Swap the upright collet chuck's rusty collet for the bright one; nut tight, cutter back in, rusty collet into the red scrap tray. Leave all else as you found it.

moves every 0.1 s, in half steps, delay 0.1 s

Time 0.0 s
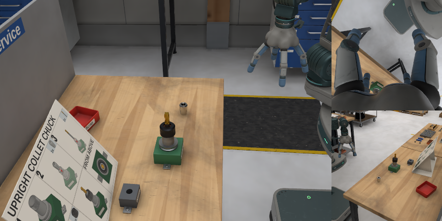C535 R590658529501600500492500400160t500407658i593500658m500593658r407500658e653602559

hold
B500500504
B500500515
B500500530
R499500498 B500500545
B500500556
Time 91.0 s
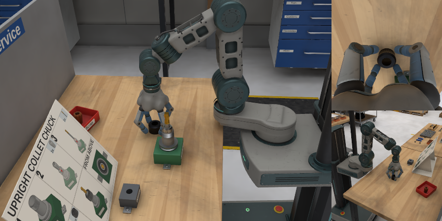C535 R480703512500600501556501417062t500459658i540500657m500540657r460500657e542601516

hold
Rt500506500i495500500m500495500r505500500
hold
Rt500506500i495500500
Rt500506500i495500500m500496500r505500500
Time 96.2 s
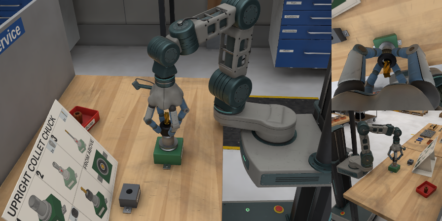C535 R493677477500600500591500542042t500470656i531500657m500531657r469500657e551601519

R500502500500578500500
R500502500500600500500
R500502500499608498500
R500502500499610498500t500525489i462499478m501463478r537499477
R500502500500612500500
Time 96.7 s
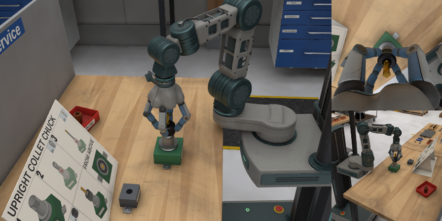C535 R493677478500600500596500471042t500470656i531500657m500531657r469500657e552601517

R501502502500612500500
R501502502499610498500
R501502502499610498500
R501502502500610500500
R501502502498610501500
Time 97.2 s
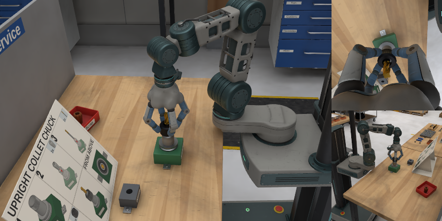C535 R493677478500600501525501403042t500470656i531500657m500531657r470500657e554602514

R501502502497610499500
R500502500497610499500
R502504499500610500500
R502504499500610500500
R502504499498610501500
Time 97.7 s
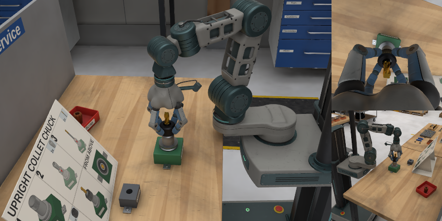C535 R493677478501600500430500429042t500470656i531500657m500531657r470500656e558602508

R502504499498610501500
R500504500500610500500
R500504500500610500500t500524490i462499478m501462478r537499478
R500504500498610501500
R500504500498610501500
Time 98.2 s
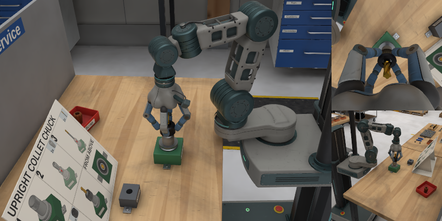C535 R493677478500600500403501523042t500470656i531500657m500531657r470500656e561603501

R500504500500610500500
R500504500500610500500
R500504500500610500500
R500504500500610500500
R500504500501610502500i462499478m501462478r537499478
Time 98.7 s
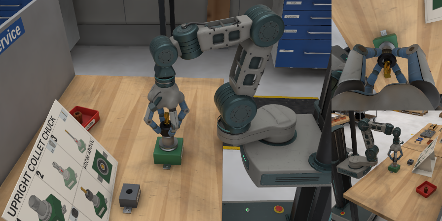C535 R493677478500600499469501595042t500470657i531500657m500531657r470500656e563603492

R500504500501602502500i462499478m501462478r537499478
R500504500500566500500i462499478m501462478r537499478
Ri462499478m501462478r537499478
Ri462499478m501462478r537499478
Ri462499478m501462478r537499478
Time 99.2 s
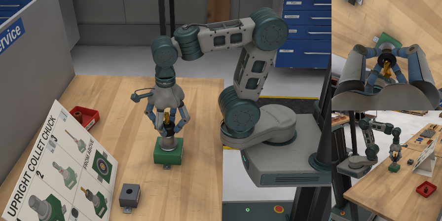C535 R493677477499600499537501593042t500470657i531500657m500531657r470500656e565602486

Rt500519493i470499485m501470485r529499485
R500504500502496499500t500506498i489500496m500489496r510500496
R500504500502492499500t500499500i501500500m500501500r499500500
R500502500500490500500t500497500i503500500m500503500r497500500
R501502502500486500500t500495500i505500500m500505500r495500500
R499500503500464500500t500492500i507500500m500508500r492500500
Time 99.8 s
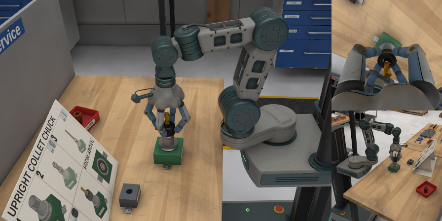C535 R493677477499600499534501594047t500468657i534500657m500533657r467500657e565602487

R498498501502440499500t500493500m500506500
R500498500502418499500t500496500
R500500500500404500500i501500500
R500500500500396500500
R500500500500394500500
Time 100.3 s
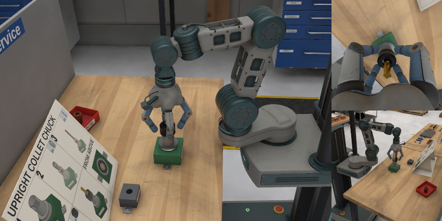C535 R493677478500600500475500597061t500460657i540500657m500540657r460500657e564603491

R500500500500394500500
R500500500500396500500
R500500500500396500500
R500500500500394500500
R500500500500394500500
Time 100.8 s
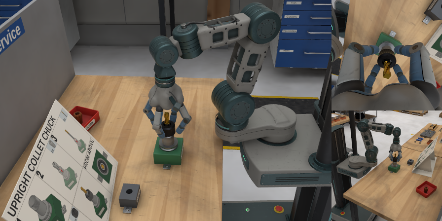C535 R493677478500600499405500533061t500460657i540500657m500540657r460500657e562603499

R500500500502396499500
R500500500502396499500
R500500500500394500500
R500500500500394500500
R500500500500396500500
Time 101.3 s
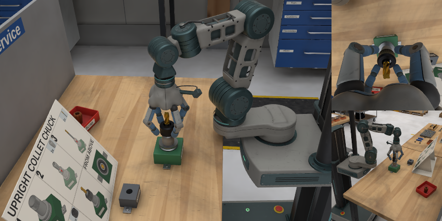C535 R493677478501600500421500439061t500460657i540500657m500540657r460500657e558602506

R500500500500396500500
R500500500500396500500
R500500500500394500500
R498500501501394502500
R500500500501396502500
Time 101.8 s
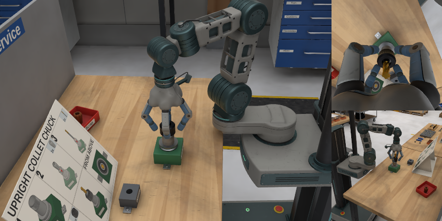C535 R493677477501600500507500400061t500460657i540500657m500540657r460500657e555602512

R500500500502396499500
R500500500502394499500
R500500500500394500500
R501500502500396500500
R500500500500396500500
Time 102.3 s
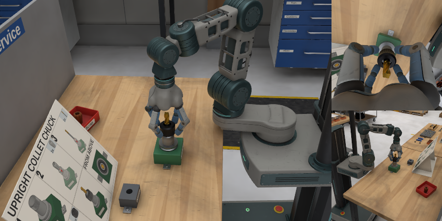C535 R493677478500600501587500451061t500460657i540500657m500540657r460500657e552601517

R500500500500394500500
R500500500499402503500
R500498500499438503500
R501498502500478500500
R500500500
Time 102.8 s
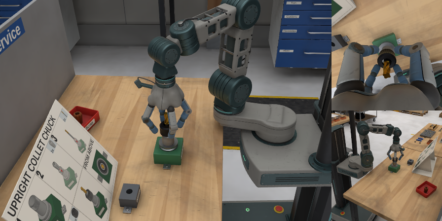C535 R493677478499600500594501533061t500460657i540500657m500540657r460500657e551601520

hold
Rt500504500i496500500m500496500r504500500
hold
Rt500504500i496500500
Rt500504500i496500500m500497500r503500500
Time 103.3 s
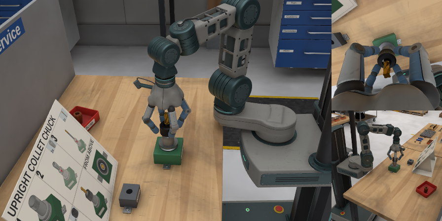C535 R493677478499600500594500534055t500463657i537500657m500537657r463500657e551601519

Rt500504501i496500501m500497501r503500501
Rt500504501i496500501m500497501r503500501
Rt500505500i495500500m500496500r504500500
Rt500500499i499500500m500495500r505500500
Rt500500499m500499500r505500500
Rt500507497i490500496m500491497r508500497
Rt500518493i474500489m500477490r522500490
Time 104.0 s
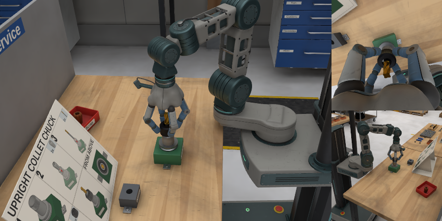C535 R493677478499600500594500534048t500467657i534500658m500533658r467500658e551601519

Rt500527488i461500479m500464480r535500480
R500500500500506500500t500528487i459500477m500461478r538500478
R501500502500542500500t500527487
R501500502500582500500
R500500500500602500500
R502500499500604500500
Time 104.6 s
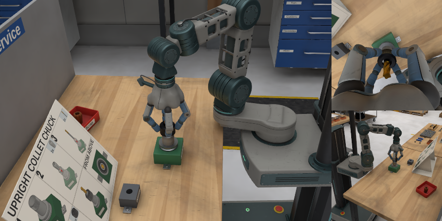C535 R493678478500600501600500504043t500470657i531500657m500532657r469500657e552601519

R502500499498604501500
R502500499498604501500
R500500500499604498500
R500500500499604498500
R500500500500604500500
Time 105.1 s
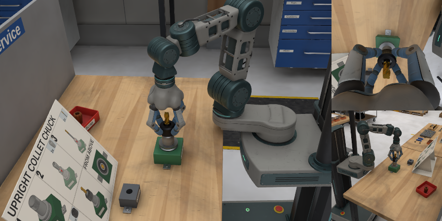C535 R493678478500600501560500420043t500470657i531500657m500532657r469500657e553601515

R502500499500604500500
R500500500498604501500
R500500500498604501500
R500500500500604500500
R500500500500604500500
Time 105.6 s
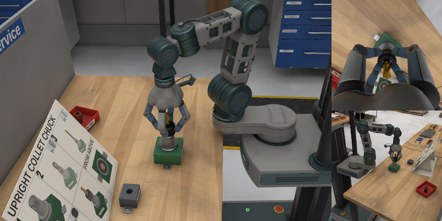C535 R493678478501600500467500405043t500470657i531500657m500532657r469500657e556602511

R500500500500604500500
R500500500500604500500
R500500500498604501500
R500500500498606501500
R500500500500604500500
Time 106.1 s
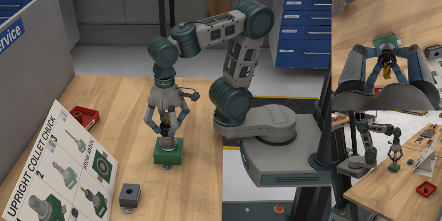C535 R493678478501600500404501473043t500470657i531500657m500532657r469500657e559602505

R500500500500604500500
R500500500500604500500t500525488m501461477
R498500501500604500500
R498500501500604500500
R500500500501604502500
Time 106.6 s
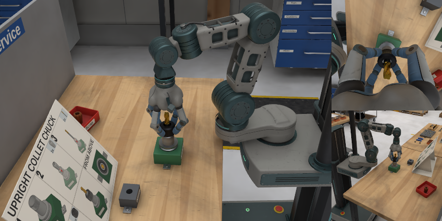C535 R493678478501600499424501565043t500470657i531500657m500532657r469500657e562603497

R500500500501604502500
R501500502500604500500
R501500502500604500500
R501500502500598500500
R501500502500562500500
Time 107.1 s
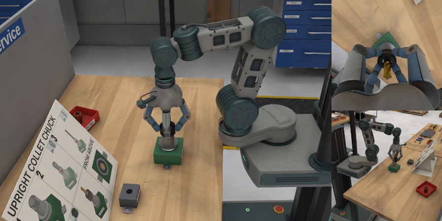C535 R493678477500600500511500599043t500470657i531500657m500532657r469500657e564602489

hold
hold
hold
R501500502500496500500t500513495i478500491m501479491r520500491
R501500502500492500500t500499500i499500500m500499500r499500500
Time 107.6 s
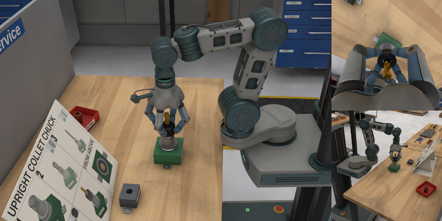C535 R493678477500600500537500593043t500470657i531500657m500532657r469500657e564602487

R501500502500490500500t500498500i502500500m500502500r498500500
R501500502500484500500t500496500i504500500m500504500r496500500
R501500502500464500500t500494500i508500500m500507500r494500500
R500500500500442500500t500493500i508500499m500507500r493500500
R500500500500418500500i505500499m500504500r495500500
